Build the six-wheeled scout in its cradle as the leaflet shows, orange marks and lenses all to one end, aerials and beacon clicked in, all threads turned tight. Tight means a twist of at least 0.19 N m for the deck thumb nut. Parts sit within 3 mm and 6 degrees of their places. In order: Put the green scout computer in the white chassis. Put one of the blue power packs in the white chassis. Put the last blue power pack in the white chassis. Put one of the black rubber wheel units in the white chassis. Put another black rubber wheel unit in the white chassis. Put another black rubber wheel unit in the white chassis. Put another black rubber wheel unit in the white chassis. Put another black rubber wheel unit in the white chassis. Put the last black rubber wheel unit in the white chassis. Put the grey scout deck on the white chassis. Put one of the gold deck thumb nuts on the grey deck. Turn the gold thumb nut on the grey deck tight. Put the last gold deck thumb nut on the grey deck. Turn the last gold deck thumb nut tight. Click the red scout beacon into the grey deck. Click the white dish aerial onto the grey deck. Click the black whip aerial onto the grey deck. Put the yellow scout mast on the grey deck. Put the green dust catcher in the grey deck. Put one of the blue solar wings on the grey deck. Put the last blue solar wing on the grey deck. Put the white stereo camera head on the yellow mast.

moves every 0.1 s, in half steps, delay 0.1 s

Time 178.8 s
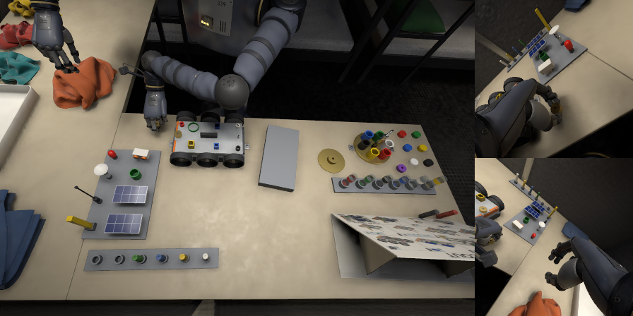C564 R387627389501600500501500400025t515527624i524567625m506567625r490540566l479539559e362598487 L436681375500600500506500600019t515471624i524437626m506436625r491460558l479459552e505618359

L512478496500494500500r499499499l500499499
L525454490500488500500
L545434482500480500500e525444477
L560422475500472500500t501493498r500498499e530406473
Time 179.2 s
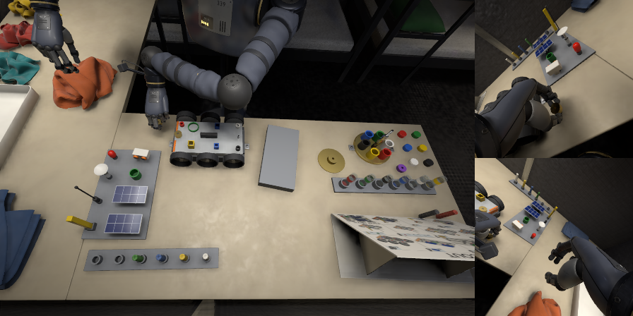C564 R386627389501600500501500400025t515527624i524567625m506567625r490540566l479539559e362598487 L440674374500600500500500600019t515471624i524437626m506437625r490459557l478459551e507617358

Re502498499 L567420472500470500500t501492498i499506498m500503499e534386478
L564426474500470500500t501490498i499507498e536388487
L555436479502474499500t501489497m500504499e533400497
L545450482502478499500e527414504
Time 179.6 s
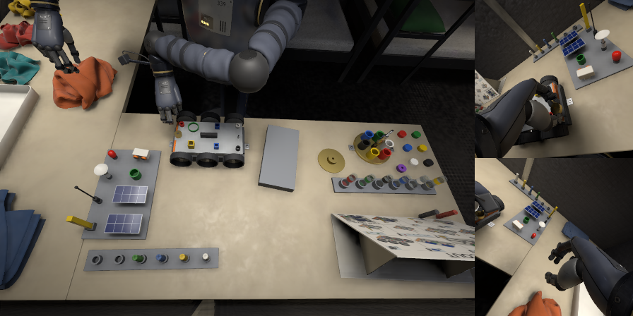C564 R387627389501600500501500400025t515527624i524567625m506567625r490540566l479539559e362598487 L455656367499600500476500597019t515471624i524437626m507437625r490457556l478459551e516590353

L530466486502484499500e518440506
L517478492499492498500e511464504
L507492497499496498500t501492498i499506498e503484503
Lt501493498m499503499
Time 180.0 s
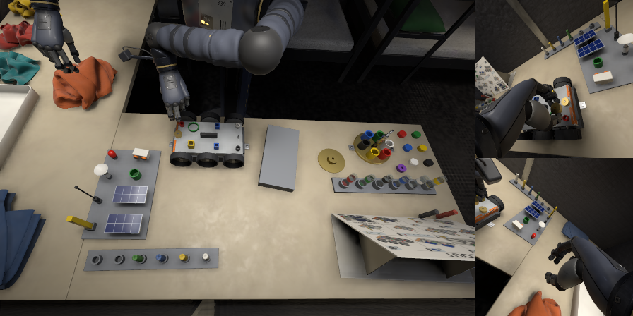C564 R387627389501600500501500400025t515527624i524567625m506567625r490540566l479539559e362598487 L459651365500600500469500595019t515470624i524437626m507437625r490457556l478459551e519581354

L500498500
Lm500502499
Li499505499
hold
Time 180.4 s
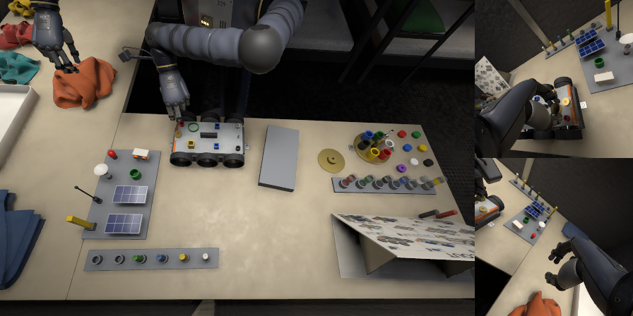C564 R387627389501600500501500400025t515527624i524567625m506567625r490540566l479539559e362598487 L459651365500600500468500595019t515471624i524437625m506437625r490457556l478459551e519580354

B500500504
B500500515
B500500531
L503500497 B500500546
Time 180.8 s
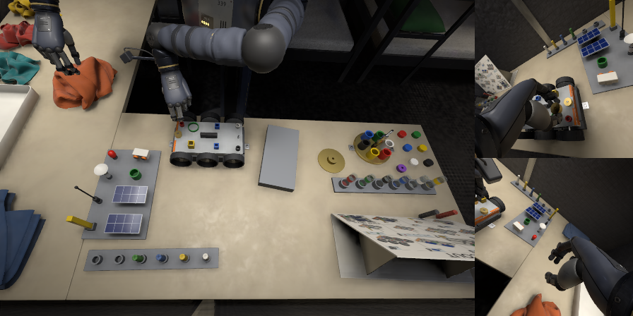C564 R390627384501600500505500400025t515527624i524567625m506567625r490540566l479539559e362598481 L463651364500600499464501593019t515471624i524437626m506437625r490457556l478459551e524580355

R506498495 B500500558
L506500498 B500500566
B500500569
B500500568
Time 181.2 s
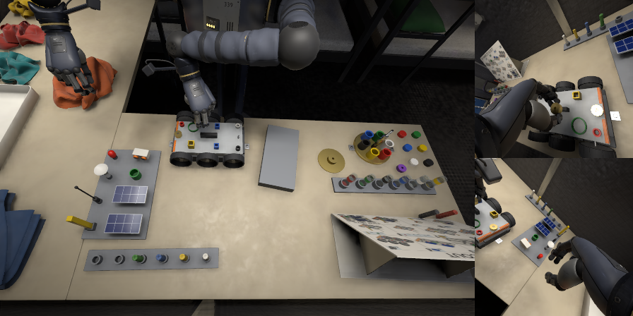C564 R406626366501600501522500402025t515527624i524567625m506567625r490540566l479539559e361598461 L482651358500600500449500586019t515471624i524437626m506437625r490457556l478459551e539580359

B500500563
B500500555
B500500543
R498500501 L498500501 B500500528
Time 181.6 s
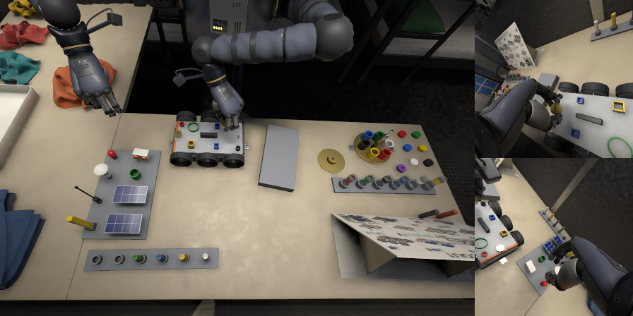C564 R428626349500600501540501408025t515527624i524567625m506567625r490540566l479539559e366598430 L504651356500600500433500575019t515471624i524437626m506437625r490457556l478459551e563580370

R497500503 L496500501 B500500512
R495500504
hold
R498500501
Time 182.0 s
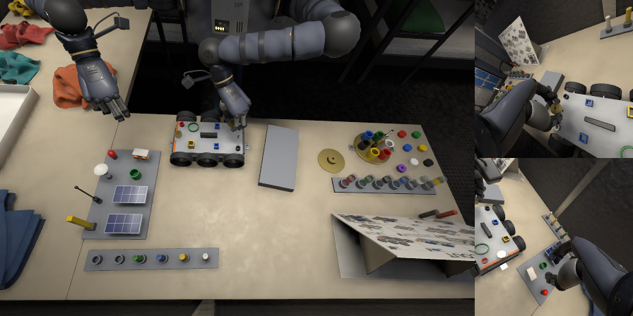C564 R430626348500600501542500409025t515527624i524567625m506567625r490540566l479539559e367598427 L506651357500600500432500573019t515471624i524437626m506437625r490457556l478459551e565581371

hold
hold
L516514500500494500500
L528530500500488500500
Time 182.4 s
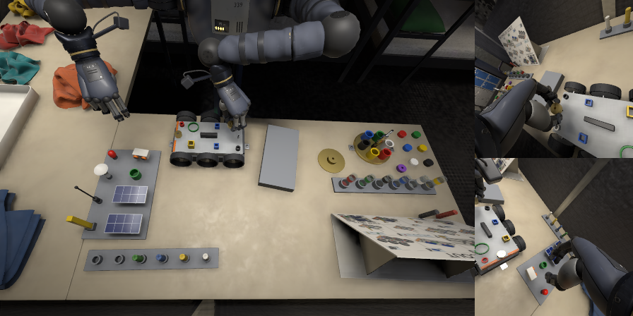C564 R430626348500600501542500409025t515527624i524567625m506567625r490540566l479539559e367598427 L507653357500600500430500572019t515471624i524437626m506437625r490457556l478459551e565581371

L534538498500486500500
L532538498500488500500
L522530498501492502500
L510520500500496500500t502493499
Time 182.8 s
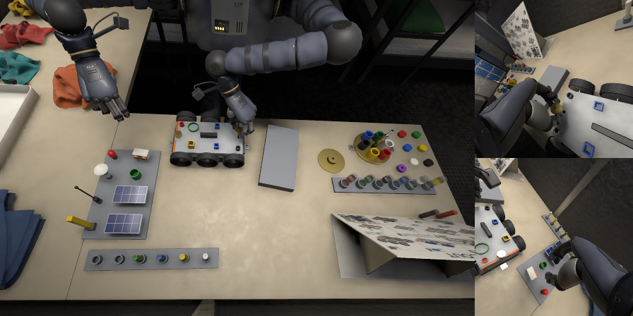C564 R430626348500600501542500409025t515527624i524567625m506567625r490540566l479539559e367598427 L513660356500600500425500566019t515471624i524437626m506437625r490457556l478459551e569586370

L503510500
hold
hold
hold
hold
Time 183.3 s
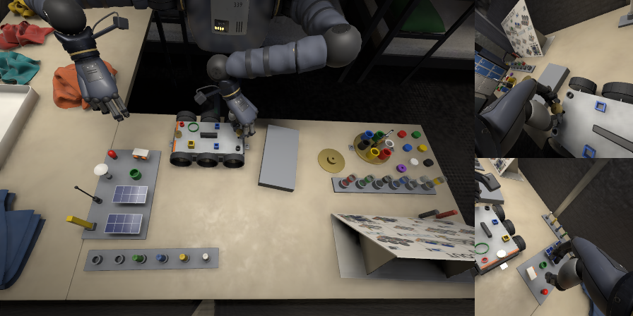C564 R430626348500600501542500409025t515527624i524567625m506567625r490540566l479539559e367598427 L514662356500600500424500565019t516471625i524437626m506437625r490457556l478459551e569587370

hold
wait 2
L500504503498498501500
L500510503
L498512501
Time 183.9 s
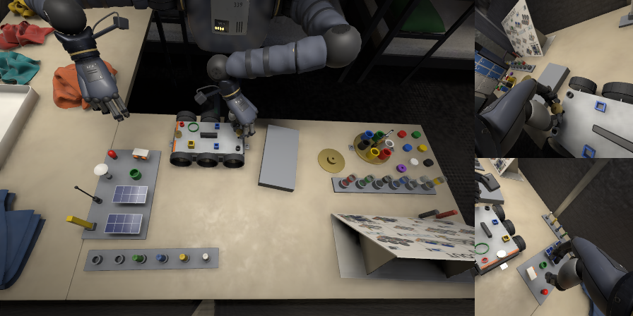C564 R430626348500600501542500409025t515527624i524567625m506567625r490540566l479539559e367598427 L513663356500600499424500565019t516471625i524437626m506437625r490457556l478459551e569588370

L500514500
L500514500
L500512500
L500510500
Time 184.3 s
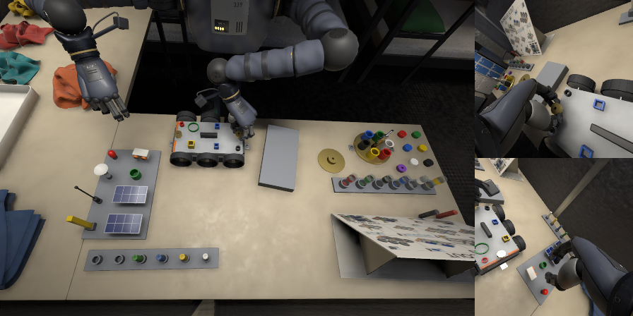C564 R430626348500600501542500409025t515527624i524567625m506567625r490540566l479539559e367598427 L513666356500600499424500565019t516471625i524437626m506437625r490457556l478459551e568590369

L500510500
hold
L501502502
L501500502t500492498i499506498
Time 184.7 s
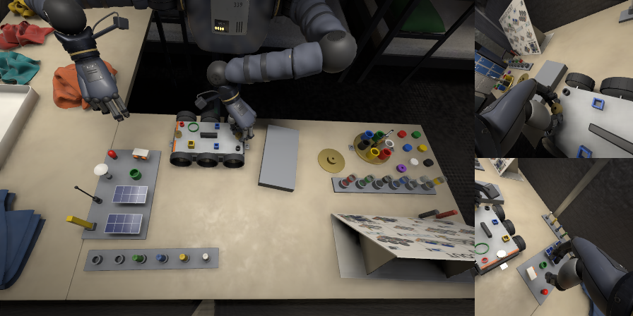C564 R430626348501600501542500409025t515527624i524567625m506567625r490540566l479539559e367598427 L513667356500600499424500565019t516471625i524437625m506437624r490457556l478459551e568591369

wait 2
L500498500
L500498500503508500500t499491498
L500498500503542500500e521480507
L502498499500580500500
L502498499498598501500t500493498e567468520
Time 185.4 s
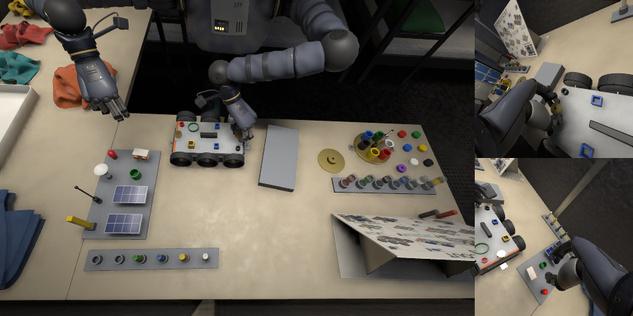C564 R430627348501600501542500409025t515527624i524567625m506567625r490540566l479539559e367598427 L513667356500600500439499580019t515471625i524437625m506437624r490457556l478459551e573587370

L501498502498602501500t501491498
L501498502500602500500t501490497i499507498m500503499e585482532
L500498500500602500500t501489497e587482538
L500498500500602500500i498508498
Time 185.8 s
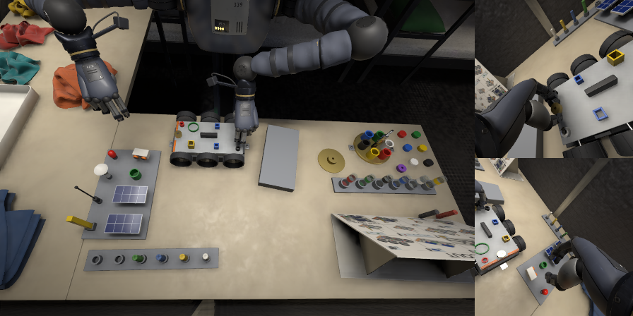C564 R430626348501600501542500409025t515527624i524567625m506567625r490540566l479539559e367598427 L513667356500600500502500600019t515471624i524437625m506437624r490457556l478459551e586583375

L501498502498600501500e563476540
L501500502501594502500
L500500503503588500500e491432520
L500498500501562502500
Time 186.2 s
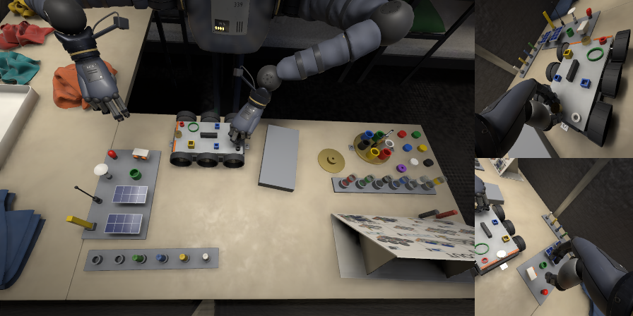C564 R430626348500600501542500409025t515527624i524567625m506567625r490540566l479539559e367598427 L513667356501600500575499566019t515470624i524436626m506436625r490457556l478459551e597573383

L500498500500526503500
L500498500t500492498i499508497
Lt500494499i499506498m500502500
L500498500500500500500t500493498
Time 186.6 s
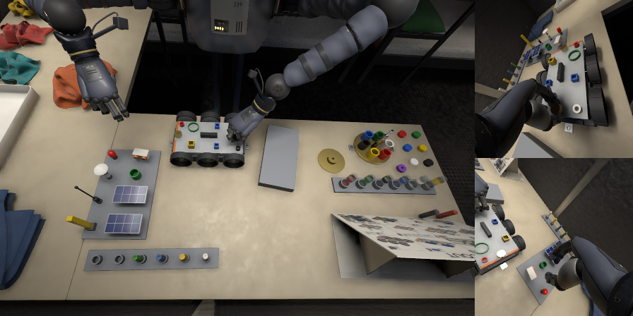C564 R430627348500600501542500409025t515527624i524567625m506567625r490540566l479539559e367598427 L513667356500600500587500550019t515470624i524437626m506437625r490457556l478459551e595569384

Lt500496499i500503499m500501499
L500498500500502500500t500499500i500500501m500500499
Lt500501500i500498500m500498500e506504501
L500500500500500500500t500502500i500497500m500497500
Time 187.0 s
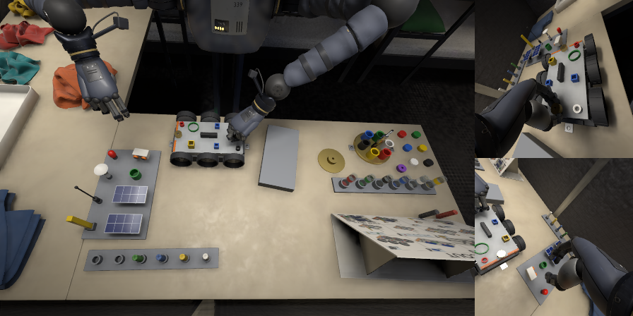C564 R430626348500600501542500409025t515527624i524567625m506567625r490540566l479539559e367598427 L513667356500600500587500549021t515472625i524436626m506436624r490457556l478459551e595569384

L501502502502476499500t500503499i500496499m500496500
L501502502502442499500t500505500i500494500m500495500r500501502l500501501
L502500499500418500500t500503500i500496500r500503504l500501503
L500498497497408500500t500502500r500502506l501503504e479546473
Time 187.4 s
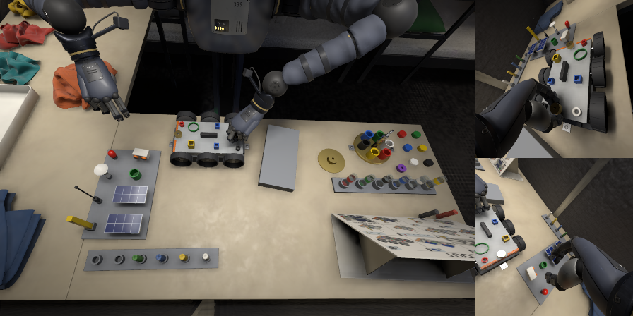C564 R430626348500600501542500409025t515527624i524567625m506567625r490540566l479539559e367598427 L513667356500600501570499572030t515476624i524431626m506431625r490458557l478459552e601582382

L497498500497404500500r500501504l501501505
L496498501500404500500e425518460
L498500501500402500500r500500502l500500503
L500502500499402498500r500500502e412514463
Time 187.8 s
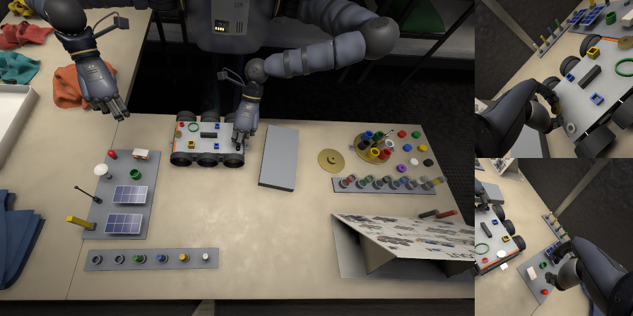C564 R430626348501600501542500409025t515527624i524567625m506567625r490540566l479539559e367598427 L513667356499600500505500600032t515477624i524430626m506430625r490460562l479461557e587587374

L501502502502402499500r500500502l500500502e408508471
L498500501502402499500r500500502
L498500501502402499500t500496501i500506500m500504501r500500502e428522484
L498500501502404499500
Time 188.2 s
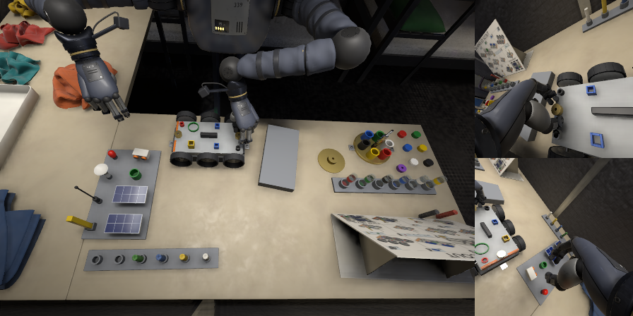C564 R430626348500600501542500409025t515527624i524567625m506567625r490540566l479539559e367598427 L513667356499600500436499577032t515477624i524430626m506430625r490460565l478461559e570591369

L501500502502420499500t500495500m500504500
L501502502502456499500t500496499i500503499
Lt501492498i499504499m500504499r500500498l500500499
Lt501488497i499506498m500505498r500500497l501500497
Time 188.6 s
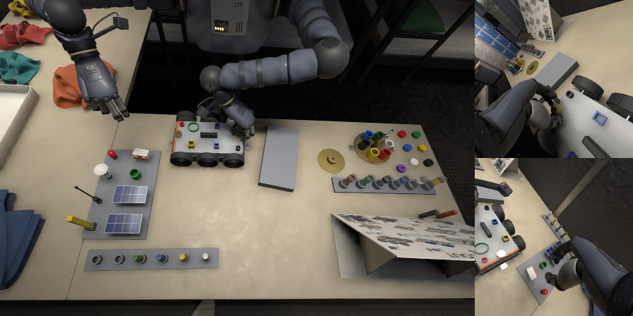C564 R430627348500600501542500409025t515527624i524567625m506567625r490540566l479539559e367598427 L513667356499600500408499540022t515472625i524436625m506434625r490460566l478461559e565595368

Lt501488497
Lm500504499r500500497
L502498499500516500500r500500497l501500498
L502498499500552500500l500500498e517476505
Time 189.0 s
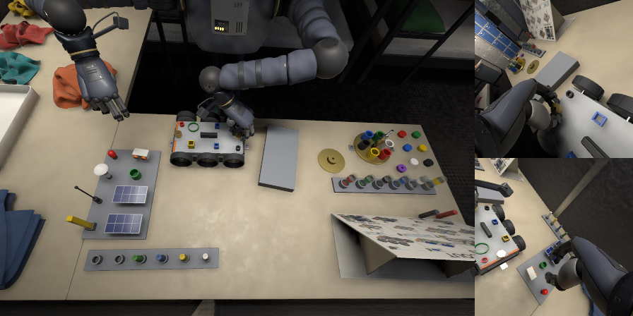C564 R430626348501600501542500409025t515527624i524567625m506567625r490540566l479539559e367598427 L513667356500600500409499541019t515471624i524437625m507437625r490460562l479461556e566595368

L502500499500584500500r500500497l500500498
L502500499498596501500l500500498
L502498499498598501500r500499497l500499498e568468517
L502500499500598500500
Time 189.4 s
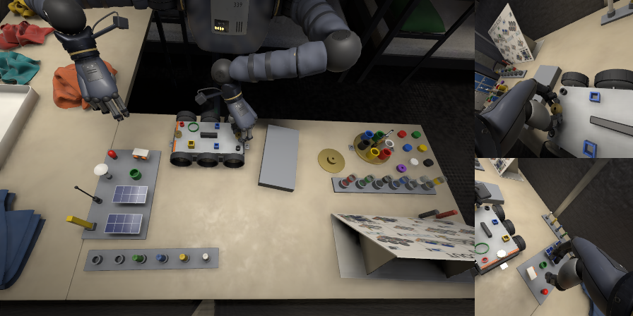C564 R430626348501600501542500409025t515527624i524567625m506567625r490540566l479539559e367598427 L513667356499600500450500586019t515471624i524437625m507437625r490460559l479460553e576588371

L500500500500596500500e577476528
L500498500498596501500r499499498l500499499
L500500500498598501500e585482539
L500500500500598500500
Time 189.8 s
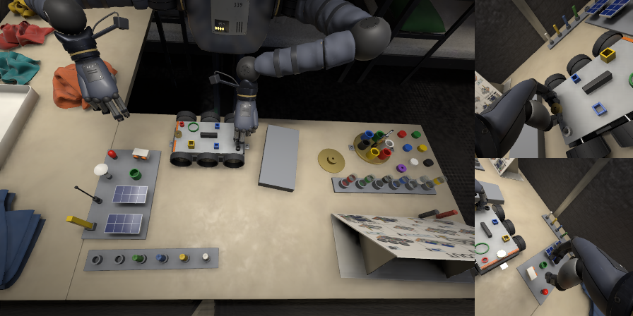C564 R430627348501600501542500409025t515527624i524567625m506567625r490540566l479539559e367598427 L513667356500600500511500599019t516471624i524437625m507437625r490459557l479459552e589585376

L500500500500596500500t500489497r500498499l500499499e552470536
L501500502501594502500
L501500502501582502500
L499498498501546502500
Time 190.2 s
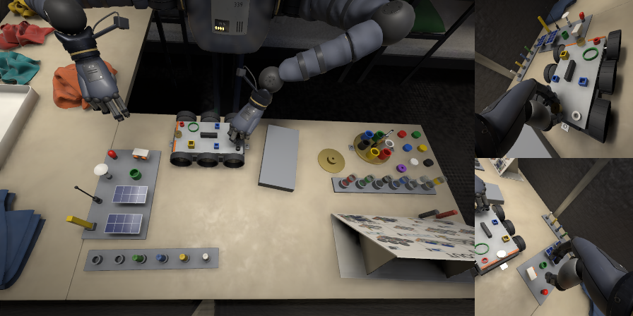C564 R430626348500600501542500409025t515527624i524567625m506567625r490540566l479539559e367598427 L513667356500600500580500560019t516470624i524436625m507436625r490457556l478458551e598574384

L499498498500514500500
hold
hold
hold
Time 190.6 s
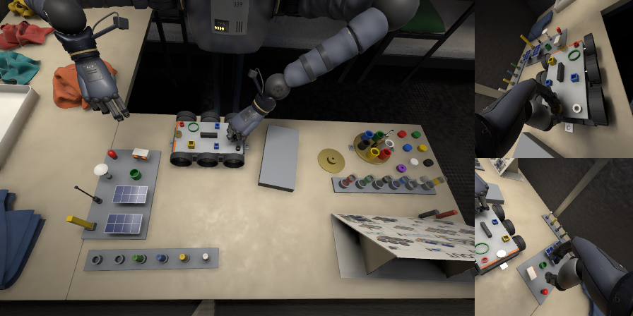C564 R430626348500600501542500409025t515527624i524567625m506567625r490540566l479539559e367598427 L513667356500600500587500549019t516470624i524436625m507436625r490457556l478458551e597571384

Lt499490498i499506499m499504498
hold
L499498498
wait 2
Lt499492498i500504499m500502499
L500500500500502500500t500498500i500501500m500501500
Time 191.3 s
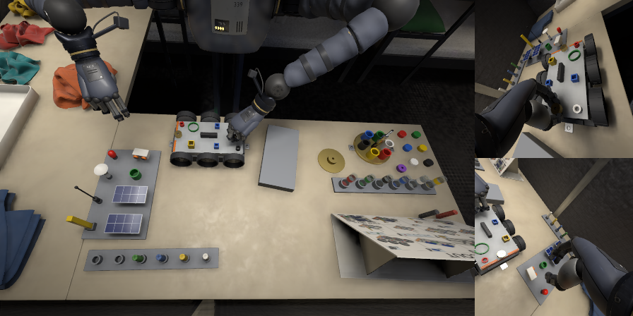C564 R430626348500600501542500409025t515527624i524567625m506567625r490540566l479539559e367598427 L513667356500600500587500550019t515471625i524437625m506437625r490457556l478458551e596571384

Lt500501500i500499500m500499500e508508501
L498500501500494500500t500502500i500498500m500498500
L500502503500464500500t500503500i500496500m500496500
L500500500500436500500t500504500i500495500m500495500
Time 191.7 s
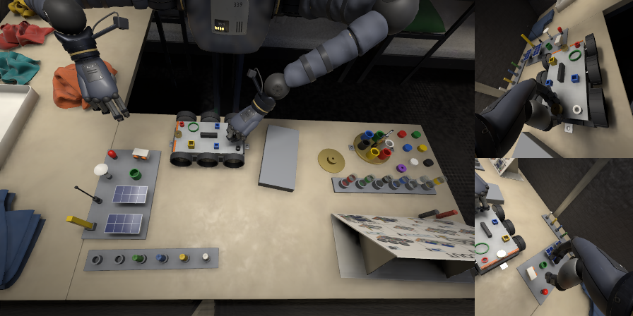C564 R430626348501600501542500409025t515527624i524567625m506567625r490540566l479539559e367598427 L513667356500600500584500554023t515473625i524435625m506435625r490457556l478458551e598573384

L502498499500416500500t500504499i500495500m500496500r500501502l500501501e498556481
L500498500500408500500r500502506l501502505
L497500500498404501500t500501500m501498501r500502504l501503505e439524462
L497502500500402500500r500502506l501502505
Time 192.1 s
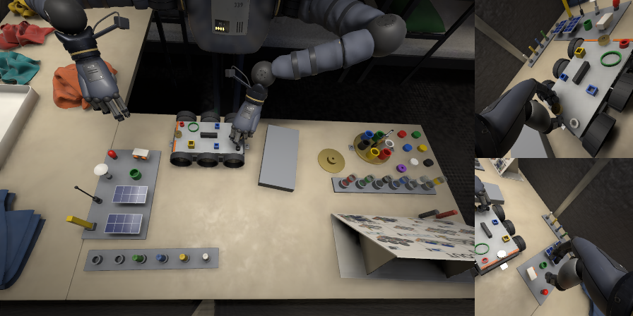C564 R430626348500600501542500409025t515527624i524567625m506567625r490540566l479539559e367598427 L513667356499600500536500593032t515477624i524430626m506431625r490458559l478460554e598585380

L500502500500402500500r500501505l500500503e415516461
L501502502502402499500l500499503e411512466
L500500503500402497500l500500502e406506473
L500500503500402497500t500498500i500501500m500502500r500500501l501501502
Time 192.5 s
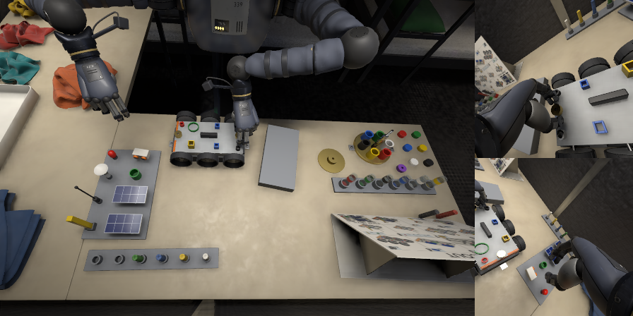C564 R430626348500600501542500409025t515527624i524567625m506567625r490540566l479539559e367598427 L513667356499600500455500589033t515477625i524430626m507430626r490460565l478460559e577589371

L498500501502402499500t500493500i500506500m500506500r500500501e429526485
L500502500502404499500e443524489
L501502502502428499500t500497499i500501499m500502499e462510494
L501500502502468499500t501494498i499503499m500503499r500500499l500499499
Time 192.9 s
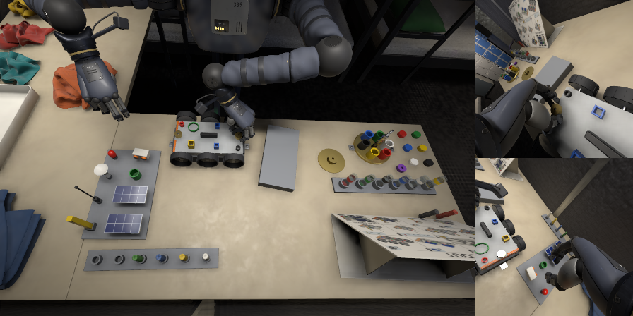C564 R430626348500600501542500409025t515527624i524567625m506567625r490540566l479539559e367598427 L513667356500600500409500542022t515472625i524435625m507435626r490460566l479461560e565594368

L500500500t501490497i499504499m499505498r500500497l500500497
L500500500500500500500t501491498i500504500m500504499
Lt501494499i500502500r500500497l501500497
Lt501493498i500502499m500503499r500500497l501499497
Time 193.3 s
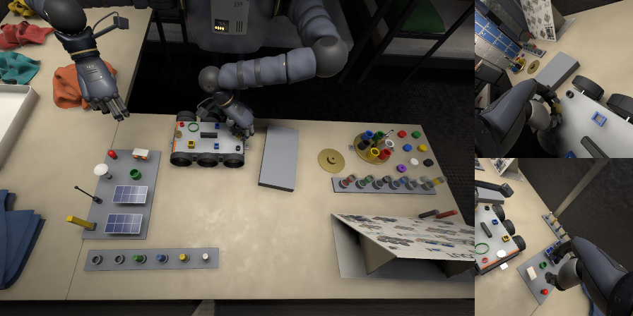C564 R430626348500600501542500409025t515527624i524567625m506567625r490540566l479539559e367598427 L513667356500600500408500539020t514471624i524436625m507436625r490460563l479461557e564594368

L502500499500526500500
L502500499500566500500t501491498i499503499m500504499r500500497l500500498
L502500499500590500500r500500497l500500498e546468509
L502500499500596500500m500504499l500500498
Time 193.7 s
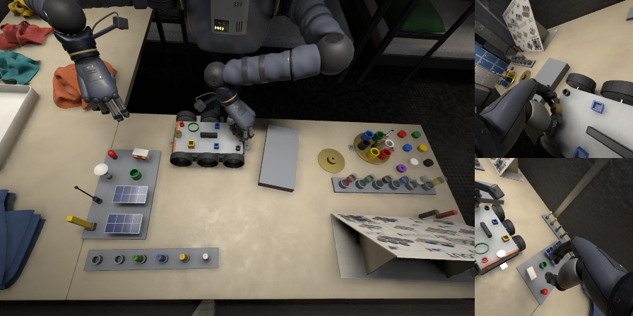C564 R430626348501600501542500409025t515527624i524567625m506567625r490540566l479539559e367598427 L513667356500600500432500573019t515471624i523436625m506436625r490460559l479460554e570590369

L502498499500598500500t500490498i500503500r500499498l500499498e569468519
L500500500498598501500t500489497i500504499r500499498
L500500500498598501500t500488497l500499499e583478531
L502500499501598502500m500504498r499499499l500499499
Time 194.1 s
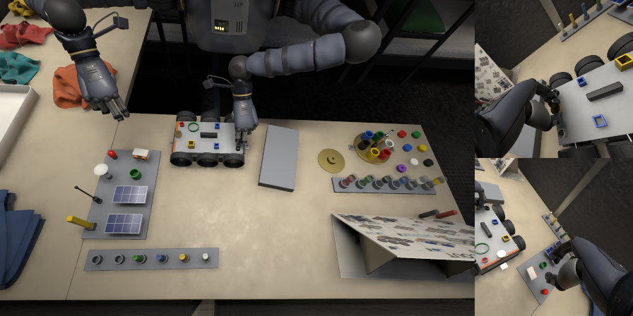C564 R430626348501600501542500409025t515527624i524567625m506567625r490540566l479539559e367598427 L513667356500600500499500600019t515470624i524437625m506437625r490459557l479459552e586584374

L502500499501596502500e581482540
L499500498500596500500
L499500498500594500500t499489497r500498499e542466533
L500500500501590502500
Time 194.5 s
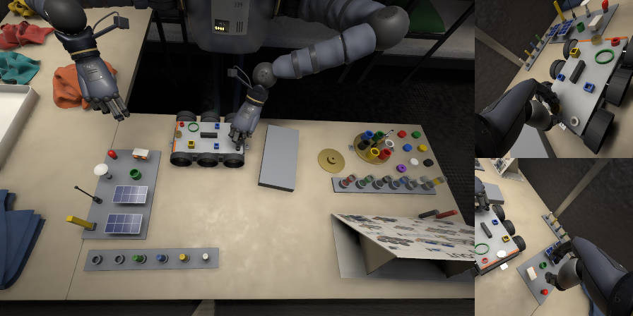C564 R430626348500600501542500409025t515527624i524567625m506567625r490540566l479539559e367598427 L513667356501600500566499575019t516470624i524436625m506436625r490458556l478459551e599579382

L499500498500572503500e476430514
L499498498500538503500
Le490484500
hold
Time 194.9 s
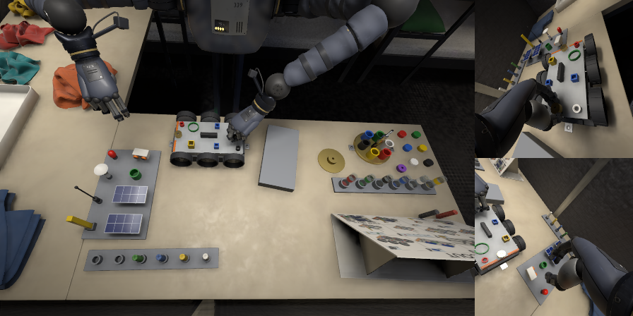C564 R430626348501600501542500409025t515527624i524567625m506567625r490540566l479539559e367598427 L513667356500600500587500550019t515470624i524436625m506436625r490457556l478459551e595569384

hold
L499500498500500500500t499494498i499502499m500503499
L497500500500502500500t500499500i500501500m500501500e504508499
Lt500501500i500499500m500499500e510514500
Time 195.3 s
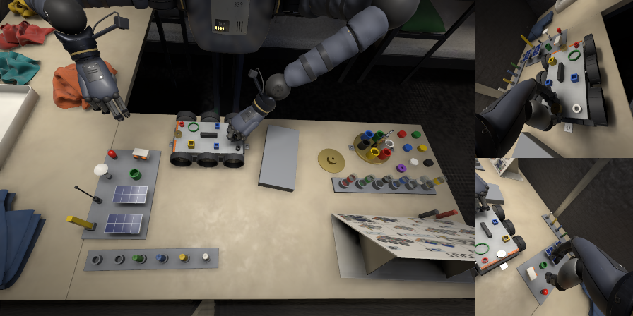C564 R430626348500600501542500409025t515527624i524567625m506567625r490540566l479539559e367598427 L513667356500600500587500549020t515471624i524436625m506436625r490457556l478459551e596570384

L500500500500494500500t500502500i500497500m500497500
L501502502502464499500t500503500i500495500m500495500
L500502500500432500500t500503500
L500500497498412501500t500503500m500497500r500501501l500500501e499562480
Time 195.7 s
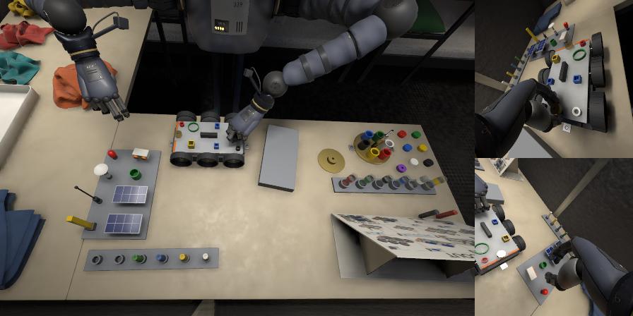C564 R430626348501600501542500409025t515527624i524567625m506567625r490540566l479539559e367598427 L513667356500600501571499570028t515474624i524432625m506432625r490457556l478459551e601581383

L499498498498406501500i500499500r500502504l500500503
L497498500499404498500i500499500m500499500r500501503l500501503e435522460
L498500501500402497500t500501500r500501506l501502505
L498500501502402499500r500501505l500501503e410516462
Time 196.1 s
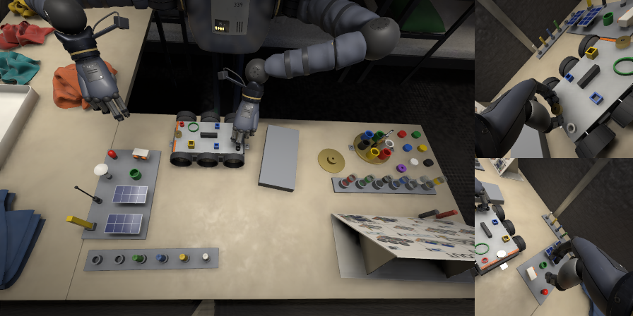C564 R430626348500600501542500409025t515527624i524567625m506567625r490540566l479539559e367598427 L513667356499600500517500599030t515476624i524431625m506430625r490459559l478459554e594586377

L500502503500402500500i500499500r500500504l500500503e410512467
L500502500500402497500r500500502l500500502e412510473
L500502500502402499500t500498500m500501500r500500503l501501503e418514481
L498500501502402499500t500495500i500503500m500504500r500501502
